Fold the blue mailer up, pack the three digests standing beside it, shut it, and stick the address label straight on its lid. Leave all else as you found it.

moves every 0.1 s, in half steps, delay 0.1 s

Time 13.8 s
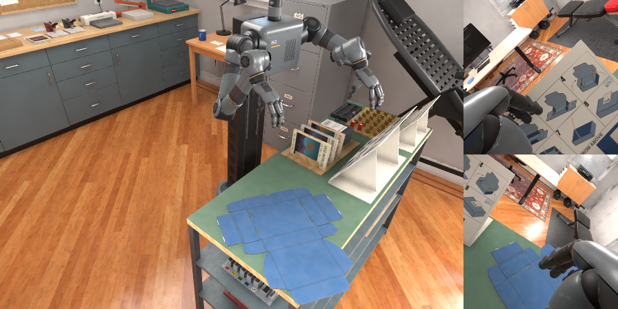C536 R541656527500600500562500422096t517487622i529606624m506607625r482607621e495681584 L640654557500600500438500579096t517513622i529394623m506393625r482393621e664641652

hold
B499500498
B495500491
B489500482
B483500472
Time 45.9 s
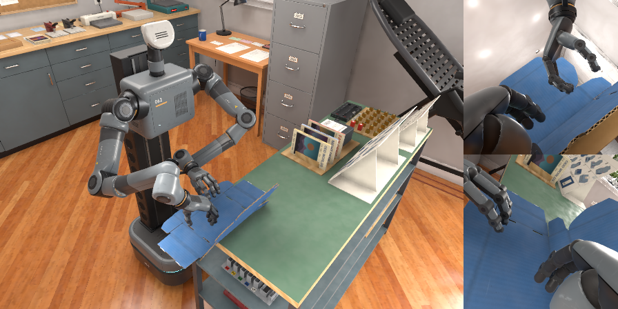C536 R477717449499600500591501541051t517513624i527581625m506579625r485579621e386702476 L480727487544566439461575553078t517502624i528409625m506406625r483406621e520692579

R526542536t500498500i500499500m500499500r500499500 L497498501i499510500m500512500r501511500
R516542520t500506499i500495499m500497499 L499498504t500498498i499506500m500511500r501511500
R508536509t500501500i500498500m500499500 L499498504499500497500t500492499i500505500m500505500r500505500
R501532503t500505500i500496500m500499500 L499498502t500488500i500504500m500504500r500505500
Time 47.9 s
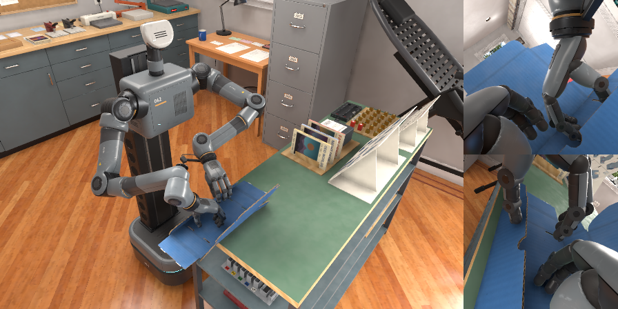C536 R483727456500600499591500541045t517516624i526577625m506578624r485578621e387706480 L492715475520590462457543579046t516486624i526423625m506423625r485422621e530675582

L492502518502504501500t500491499
L476498540502508501500
L477512556501510498500
L488528561501510498500t499498500e516506547
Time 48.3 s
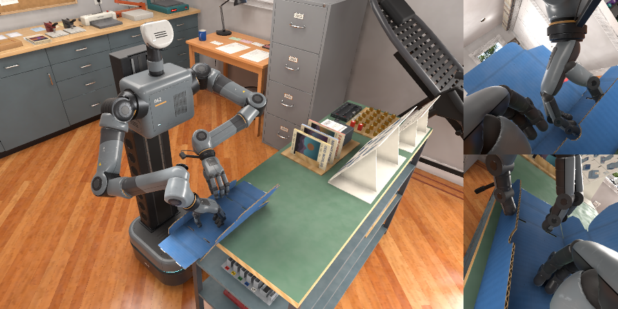C536 R483727456500600499591500541045t517516624i526577625m506578624r485578621e387706480 L488715483518590461461543582039t517478623i526423625m506423625r485422621e532675587

Rt501503500i500504501 L507532561502510501500t499501500e520498560
L526532560504508501500t499503501e522494573
L540530556504508501500t500506501e521486581
L548526552503510503500e517478586
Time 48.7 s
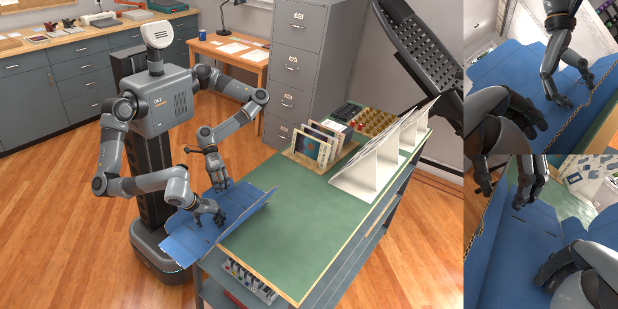C536 R483727456500600499591500541045t517516624i526577625m506578624r485578621e387707480 L490719495516591461466542584040t516479623i526423625m506423625r485422621e536675597

L552522551503510503500t501504500e514474591
L549520548502508501500e507474580
Rt501504500i500505501 L533514528502504501500
L513508506
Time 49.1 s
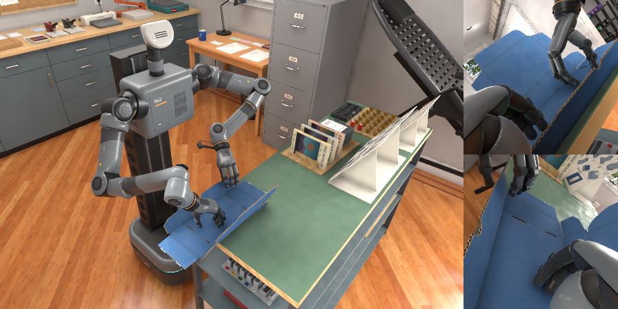C536 R483727456501600499591500541045t517515624i526576625m506578624r485578621e387707480 L500723507513591461472541587045t517484624i526423625m506423625r485422621e539669618

hold
hold
R500538500i501506500
hold
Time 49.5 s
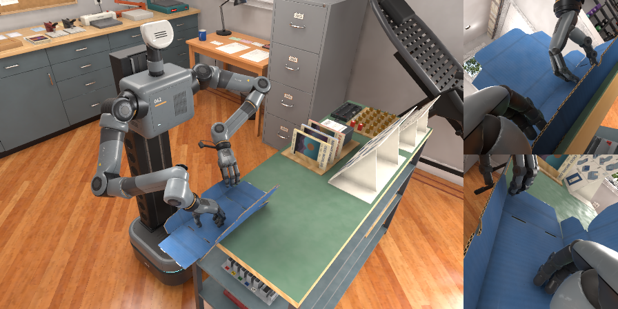C536 R483727456501600499591500541045t517516624i526577625m506578624r485578621e387707480 L500723507513591461471541587045t517484624i526423625m506423625r485422621e539669618

L506504494
L508506490
hold
L504504493
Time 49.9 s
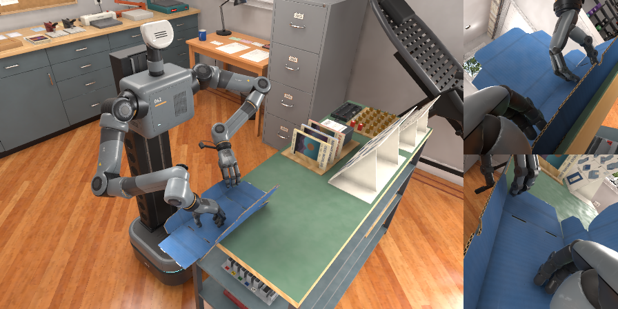C536 R483727456500600499591500541045t517516624i526577624m506578624r485578621e387707480 L501724507513591461471541587045t517484624i526423625m506423625r485422621e539669618

hold
hold
L522496480500500500500
L540488463498500499500
L545482454
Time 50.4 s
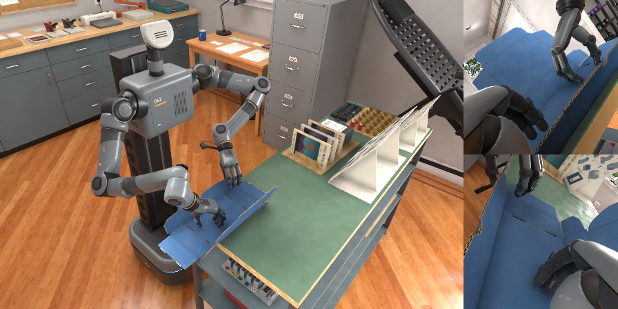C536 R483727456500600499591500541045t517516624i526577624m506578624r485578621e387707480 L505722503513591460471542586045t517484624i526423625m506423625r485422621e539668617

L539482452
L527480446e504482463
L514482441e503486454
L501484439502496501500e498492442
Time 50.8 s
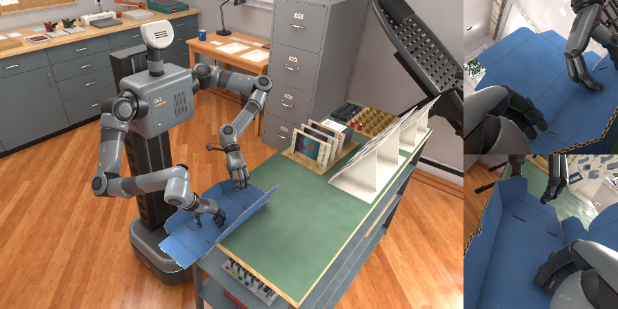C536 R483727456500600499591500541045t517516624i526577624m506578624r485578621e387706480 L510718494513591460472542586046t517485624i526423625m506423625r485422621e540665612

Ri500506501 L489488439504490501500t499498500e495496433
L477496442506486502500
L465504446509484503500t500498500
L458510456511480506500
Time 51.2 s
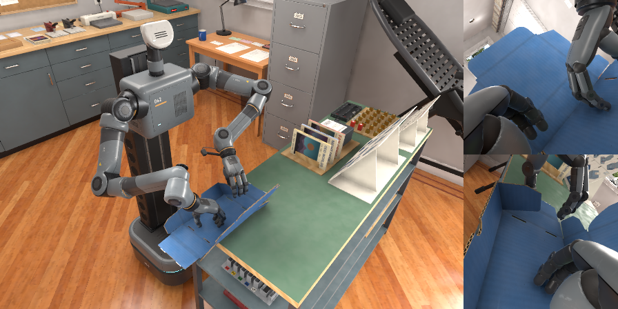C536 R483727456500600499591500541045t517516624i526577625m506578624r485578621e387707480 L505715482515593466463538585045t516484624i526423625m506423625r485422621e537665594

L452516467513476506500t501498500
L451522481516476508500e467512428
L454524493516478510500e471506442
L472518497511486506500t501500500e480510466
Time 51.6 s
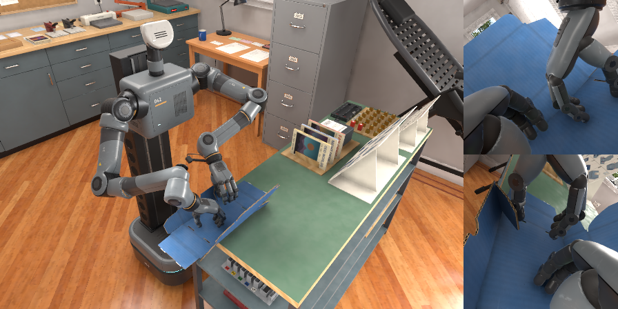C536 R483727456500600499591500541045t517516624i526577625m506578624r485578621e387706480 L494719478514597478446526580043t516482623i526423625m506423625r485422621e531668579

L495504496e495500490
L517474493496504499500t501501500
L530446491491512495500
L534434494491514495500t500502500
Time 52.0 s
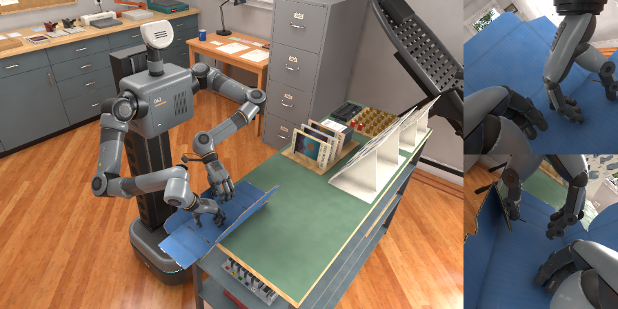C536 R482727456500600499591500541045t517516623i526577625m506578624r485578621e387707480 L494715478515596477447527580043t517483623i526423625m506423625r485422621e531667578

L531436496493512496500t500501500
L520460496497508497500e513472519
L510488495
hold
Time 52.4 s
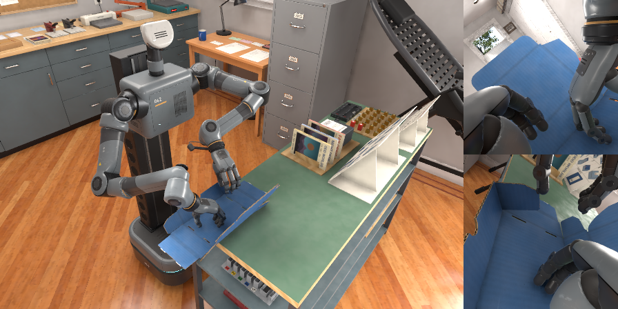C536 R483727456501600499591500541045t517516624i526577625m506578624r485578621e387706480 L499703478516595472454533583044t517484623i526423625m506423625r485422621e535660584

hold
hold
hold
hold
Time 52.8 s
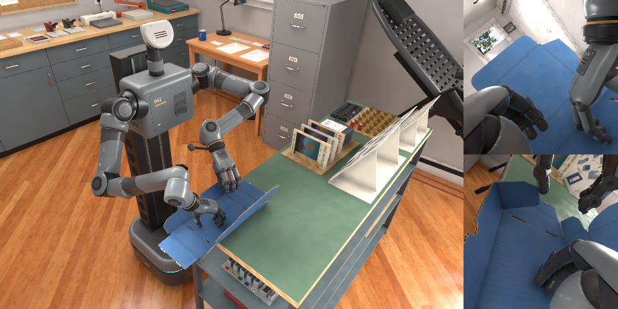C536 R483727456500600499591500541045t517516624i526577625m506578624r485578621e387706480 L499703478516595472454532583044t517484623i526423625m506423625r485422621e535660584

hold
L542504514510498508500
L581506534523494514500
L599506544528492518500e523464565
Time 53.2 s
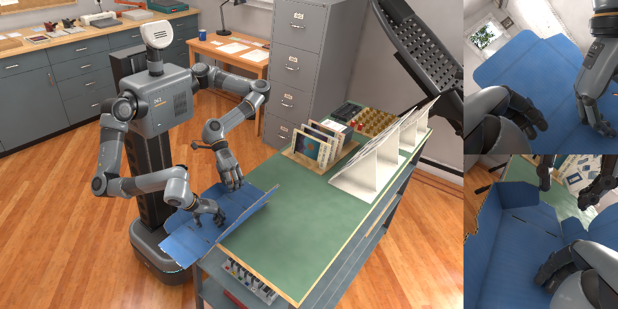C536 R482727456501600499591500541045t517517623i526578625m506578624r485578621e387706480 L504704481513596477452527584044t517484623i526423625m506423625r485422621e536660586

L595506543528492518500e516460552
Re494508511 L593504536527494515500e511464544
L591506524527494515500
L585514491525492515500
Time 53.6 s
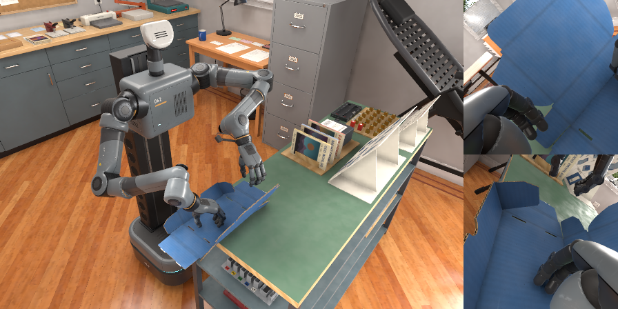C536 R483727456501600499591500541045t517516624i526577625m506578624r485578621e387707480 L524704491502600497446504584044t517484623i526423625m506423625r485422621e540652598

L578520457523494514500
L569530434521494513500
L557536433517496512500
L534554456
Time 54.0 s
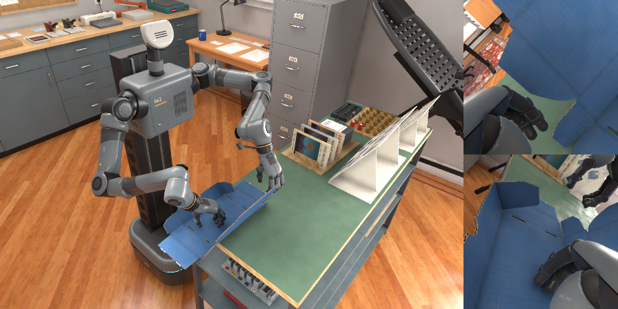C536 R483727456501600499591500541045t517516624i526577625m506578624r485578621e387707480 L540709482489598514443482580044t517484623i526423625m506423625r485422621e536652585

L511572485504498501500e491526482
Rt500503501 L494578504e499526504
L486568510498500499500e503526509
L474538521496500505500
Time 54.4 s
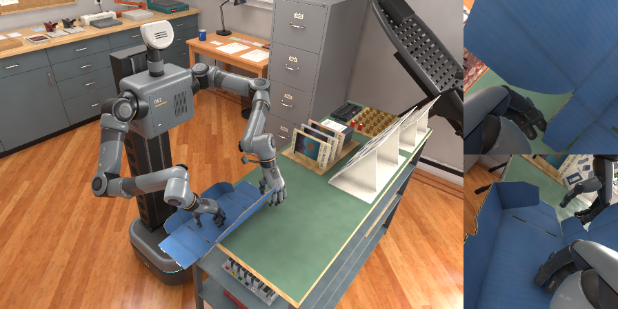C536 R483727456500600499591500541045t517516624i526577625m506578624r485578621e387707480 L539723482489598515442481579044t517484623i526423625m506423625r485422621e535658584

L466504533493498508500
Rt500503500 L461486533490496509500
L458486526490496509500
L451486515489498507500
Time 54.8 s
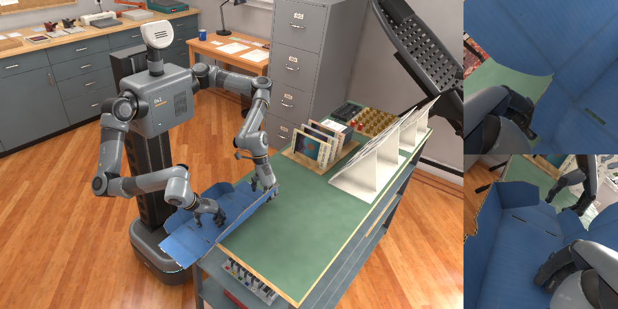C536 R483727456500600499591501541045t517516624i526577625m506578624r485578621e387707480 L531722489483598509442483579045t517484623i526422625m506423625r485422621e538658592

Ri501507501 L447486501486500504500
L448490487487502500500
Rt500503499 L449494475489502496500e496504486
L453500463492502493500
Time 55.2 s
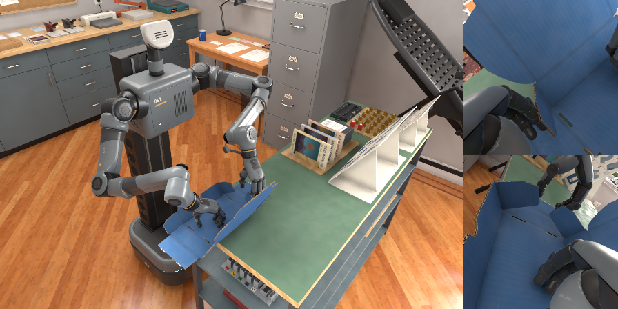C536 R483727456500600499591500541045t517516624i526577625m506578624r485578621e387707480 L518718488483599498442491581045t517484623i526422625m506423625r485422621e539660595

L459504452492502491500i500501500
L472512444495498490500
L483516437498496487500
L496520435499490483500
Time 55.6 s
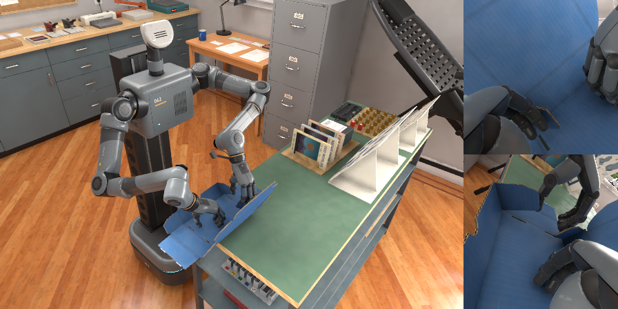C536 R483727456501600499591499541045t517516623i526577625m506578624r485578621e387707481 L511719477491599494441500581044t517484623i526423625m506423625r485422621e534662584

L503520440499486483500
L505514461500490487500
Rt501503501 L506504487499498496500
L505478510498504506500i500499500e514482520
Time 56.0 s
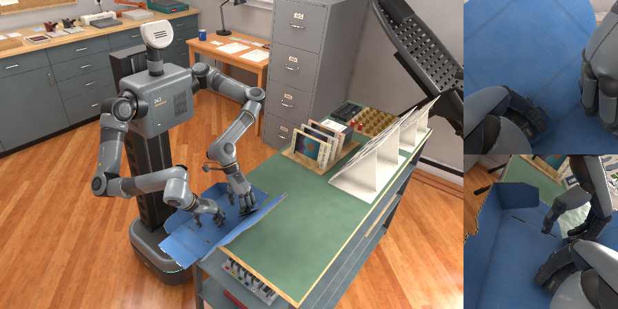C536 R482727456501600500591499541045t517516623i526578625m506578624r485578621e387707481 L511721470501600494436505577044t517484623i526423625m506423625r485422621e530664575

L503450522498510512500e525466534
L502434526500510513500
Ri501507500 L495440526503510509500
L464466524507514504500
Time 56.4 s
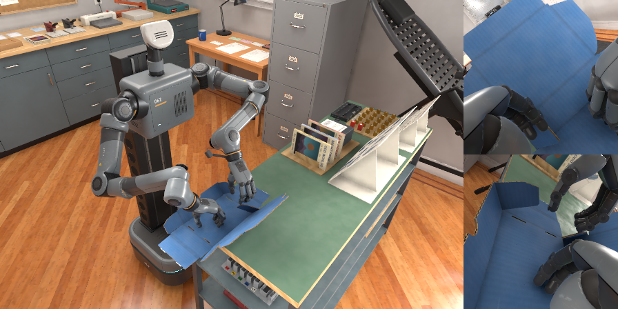C536 R483727456501600499591500541045t517516624i526577625m506578624r485578621e387707480 L510710475494600493440502580045t517484623i526423625m506423625r485422621e534659581

L429492523511518499500
L410506522513520498500
L408510522514520496500e487488470
L411510521512520496500e484490467
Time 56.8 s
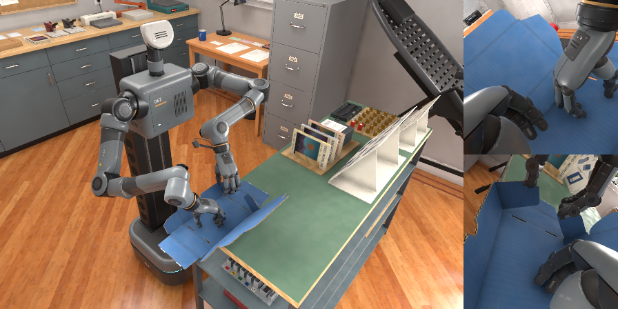C536 R483727456500600499591500541045t517516624i526578624m506578624r485578621e387707480 L491707482495600502453496588045t517484623i526423625m506423625r485422621e533655580

Re494512513 L420514519511520498500e485496470
L448536510509514499500e488510479
Rt500502500 L479556499e490524486
L504558487502502501500e494526494
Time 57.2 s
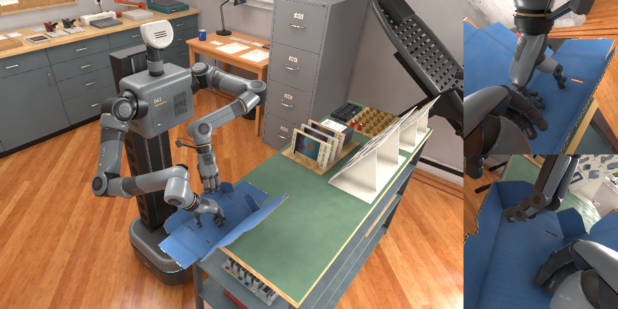C536 R482727456500600499591500541045t517517624i526578624m506578624r485578621e387707480 L479712486497600508462492592045t517484623i526422625m506423625r485422621e531656575

L517554482e496526499
L525544477e498516499
L528534474
L525530475
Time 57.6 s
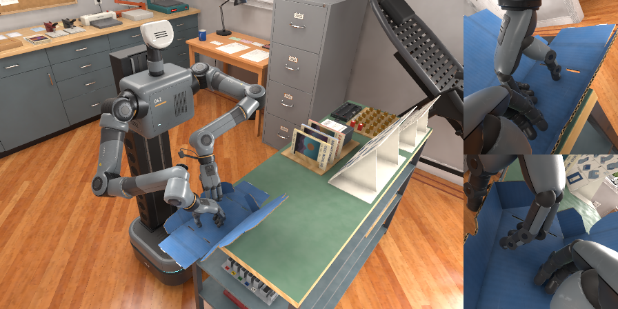C536 R482727456500600499591500541045t517516623i526578624m506578624r485578621e387707480 L483723482497600508463491592045t517484624i526422625m506423625r485422621e529661573

Ri501506501 L522530480
Rt500501500 L515534486
L510532491
L508530496
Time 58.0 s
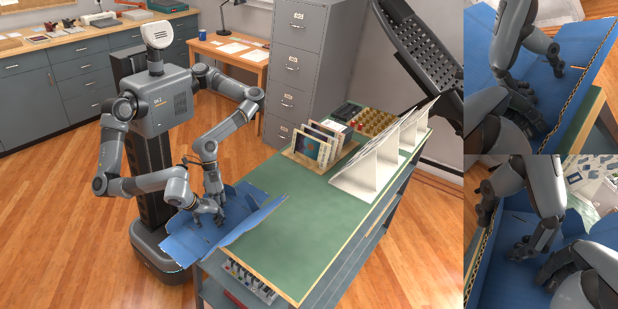C536 R482727456501600499591500541045t517516623i526578625m506578624r485578621e387707481 L485726480497600507463493592043t517485624i526426624m506425624r485422621e529663573

Lt499499500i500496501m500497501
Rt501501501 Li500495501m500496501
Ri501506501 L507528498i501494501m500495501
R503532499 Lt499498500i501493501
R506506494 Li501492501m500494501
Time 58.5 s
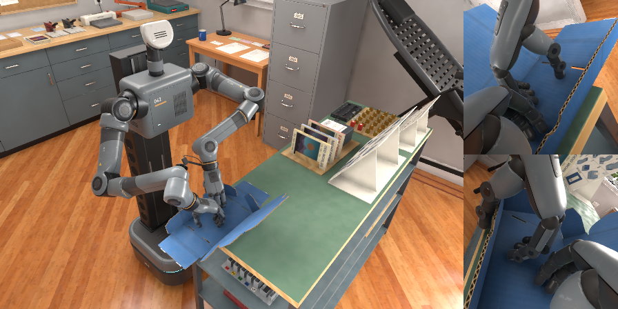C536 R482727456501600499591500541045t516516624i526578625m506578624r485578621e387707481 L485726479498600505463494593042t517485624i526427624m506425624r485422621e529664573

R506474487504502501500 Lt500498500i501491502m500494502
R501444473503510499500i500504500 Li501489502m500493502
R488430460500522500500t500499499i500496499 Li501488502m500492502
R472442444499536502500i500495499 Li501486502m500492502
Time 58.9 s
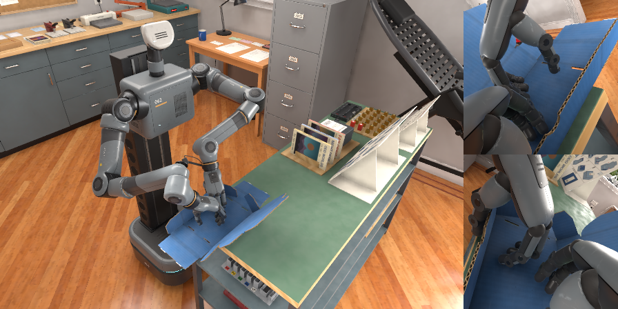C536 R483721454500600500592500538047t517517624i527583626m506578624r485578621e388705478 L485726479497600505463494593041t516484624i526428624m506425624r485422621e529664574

R463456428500548506500i500495499 Li501486502m500492502
R458472418501554511500 Li501485502m500492502
R460482417502556511500 Li501484501
R469490418502554511500 Li502483501
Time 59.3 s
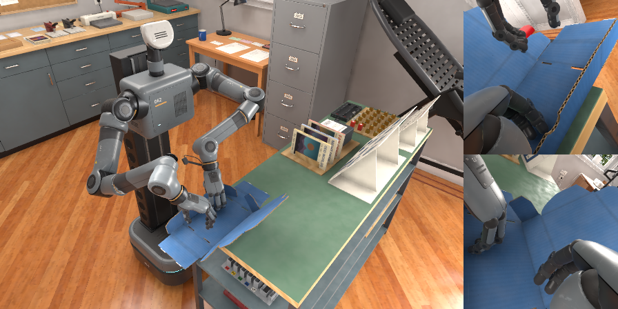C536 R475710440496600500600504506045t517516623i526578624m506578624r485578621e385701475 L485726479497600505463494593042t517483624i526427624m506423624r485422621e529663574

R484494416500550513500 Li502482501m500493502
R516504421502544513500 Li502482501
R548516427502536511500 Lt500500501i502481501
R569526434503530509500 Lt501501500i502480500
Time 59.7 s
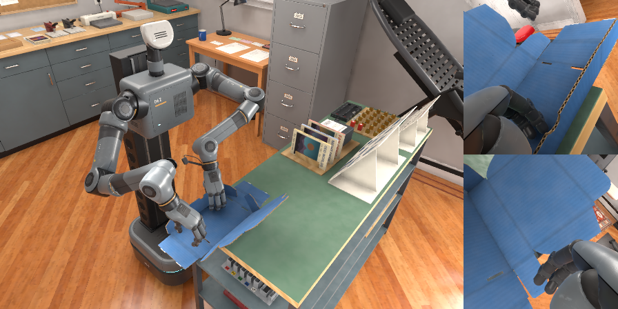C536 R472708422487599506593514465045t517516623i526578624m506578624r485578621e391694470 L485726479498600505463494593043t517483624i526427624m506422624r485422621e529663574

R570534441502524507500
R548552463501514504500 Li502479500m500493502
R517570487499506502500 Li502480500m500493503
R491574508 Lm500494503
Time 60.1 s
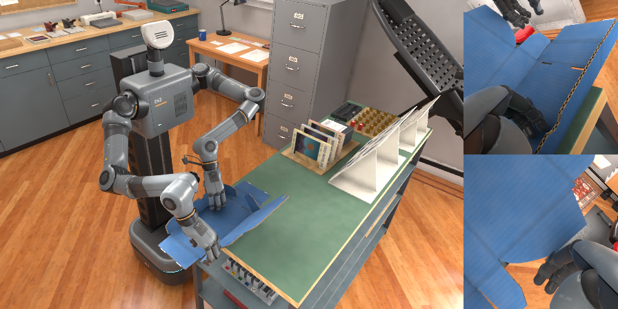C536 R483715413483598510585519452045t517516623i526578624m506578624r485578621e401693469 L485726479497600505463494593045t518484624i526423624m506422624r485422621e529663574

R476562521500500500500 Lt499500500
R466530526505500497500
R461500527510502495500 Li501487500
R464484530513502492500 Lt499498500i501491500m500497501r500502500
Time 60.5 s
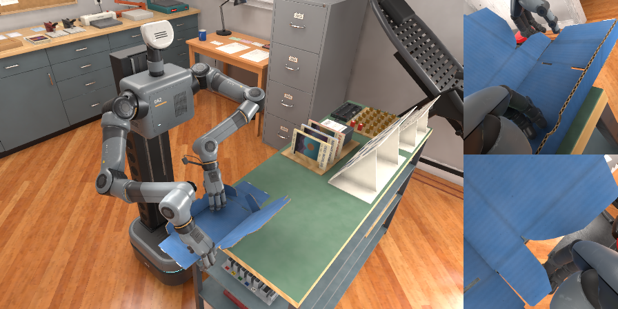C536 R476724419485598512585518451045t517516623i526578624m506578624r485578621e392699473 L485726479498600505463495593048t517485624i527418625m506422625r485422621e529663574

R471482535514502490500 Lt500494500i500501500m500501500r500504500
R483482539513502487500 Lt500490499i500505500m500503499
R494482542510500484500 Lt501490499i500505500
R506484546508494484500 Lt500495499i500503500
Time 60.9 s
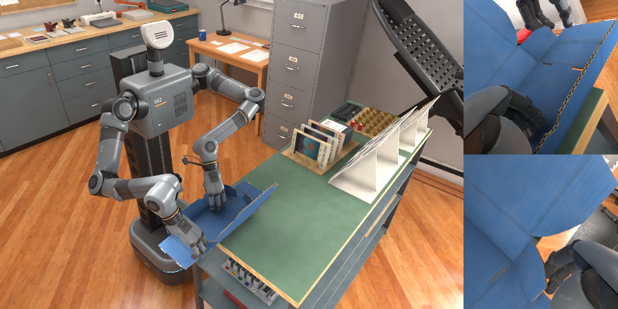C536 R471720427493598519586516451046t517516623i526578624m506578624r485578621e386702476 L485726479498600504463495593042t517481624i527420624m506425624r485425621e529664574

R518488548503488486500i500498501 Li500503500m500502500r500503500
R529496546500482487500 Lt500499500i500502500
R537508542498478489500e511518518 Lt500500501
R545516534497476491500 L504528508i500501501
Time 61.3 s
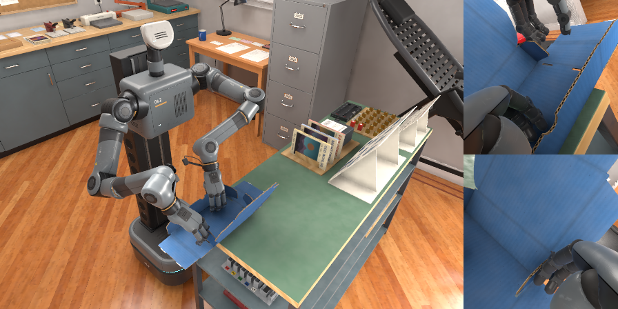C536 R474716437503598521591506458045t517516623i526577625m506578624r485578621e383706480 L485726478497600504463495593038t517478623i526422624m506426624r485428621e529664574

R549520525499476491500 Lt500501500i500500501
R532514511499486496500 Lm500500501
R508506501i500501499
R480492485501512503500
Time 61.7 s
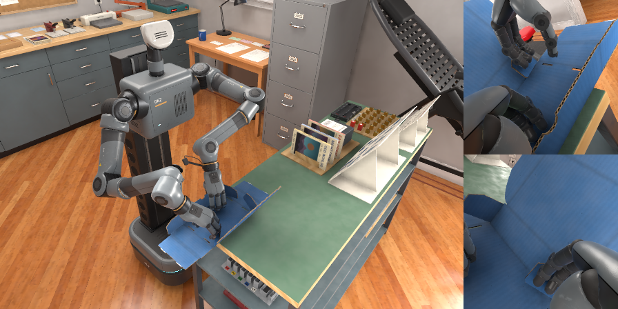C536 R482719443505598520596500472044t517516623i526576625m506577624r485578621e387708482 L485726478497600504463495593039t517480624i526422624m506427624r485429621e529663574

R457478471504524508500
R455458457504526512500i500501500 Li500500501
R469442454505520510500
R487444462499500504500 Lt500501500
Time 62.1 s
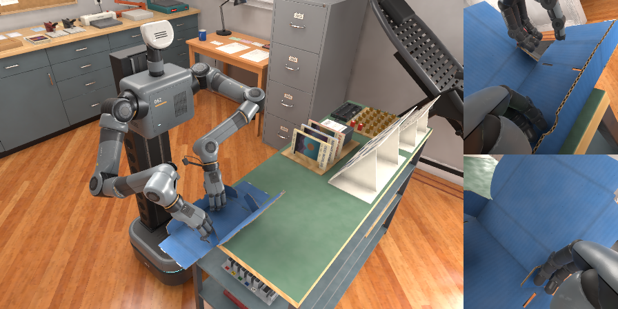C536 R474712437503598521591506458045t517516623i526577624m506577624r485578621e385704478 L485726478498600504463495593039t517480623i526422624m506427624r485429621e529663574

R502456475491480497500
R508480488484464492500
R510502495480454489500
R510512495479450487500
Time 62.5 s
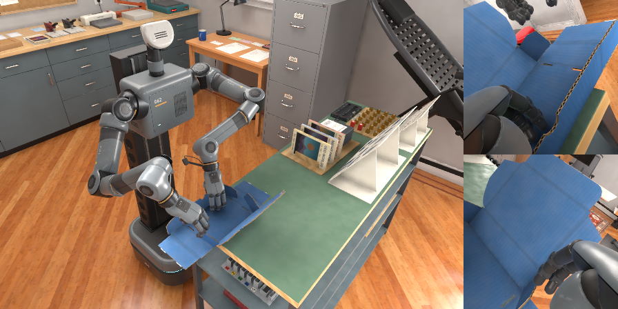C536 R473704433503599515595502470045t517516623i526577625m506577624r485578621e386701475 L485726478497600504463495593040t517481623i526422624m506427624r485429621e529663574

R509512497479450487500
R507516498484462490500
R502524501490474492500
R494528506495486496500
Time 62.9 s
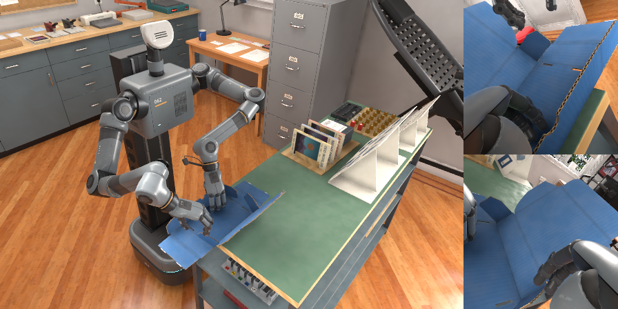C536 R475707432509600503599491505045t517516623i526577625m506577624r485578621e385701475 L485726478497600504463495593040t517481623i526422624m506427624r485429621e529663574

R489528509
R494520504
hold
hold
